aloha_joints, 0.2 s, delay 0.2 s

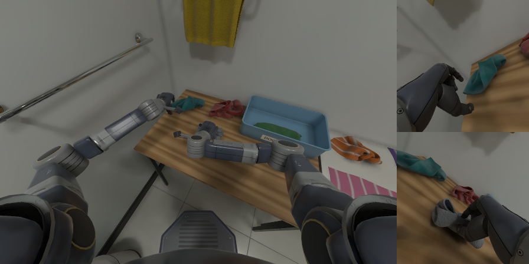R joints 14 56 -95 91 -2 -98 98, 533 -46 59, 34 -14 -93, 86 -34 37, 2, tips 16 35 123, 16 59 124, 7 45 62, -10 43 56, -22 41 51. L joints 40 64 -85 83 20 -44 53, 672 147 122, 40 -6 -91, -91 13 -41, 39, tips 15 -9 124, 15 -84 125, 7 -43 75, -10 -41 66, -21 -39 60. Torso joints 503. Base. Head 0 52. Camera 109 1 617, 61 0 -79, 0 -100 0
[0.703, 1.123, -1.491, 1.449, 0.345, -0.766, 0.922, 0.41, 0.015, -0.009, 0.124, 0.015, -0.084, 0.125, 0.007, -0.043, 0.075, -0.010, -0.041, 0.066, -0.021, -0.039, 0.060, 0.245, 0.976, -1.650, 1.588, -0.035, -1.709, 1.718, 0.02, 0.016, 0.035, 0.123, 0.016, 0.059, 0.124, 0.007, 0.045, 0.062, -0.010, 0.043, 0.056, -0.022, 0.041, 0.051, 0.503, 0.000, 0.000, 0.000, 0.000, 0.908]

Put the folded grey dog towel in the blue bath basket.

[0.703, 1.124, -1.490, 1.450, 0.346, -0.767, 0.921, 0.41, 0.015, -0.009, 0.124, 0.015, -0.084, 0.125, 0.007, -0.043, 0.075, -0.010, -0.041, 0.066, -0.022, -0.039, 0.060, 0.282, 1.095, -1.545, 1.637, 0.091, -1.723, 1.605, 0.00, 0.016, 0.042, 0.121, 0.017, 0.051, 0.122, 0.007, 0.044, 0.063, -0.010, 0.043, 0.056, -0.021, 0.041, 0.051, 0.503, 0.000, 0.000, 0.000, 0.001, 0.908]
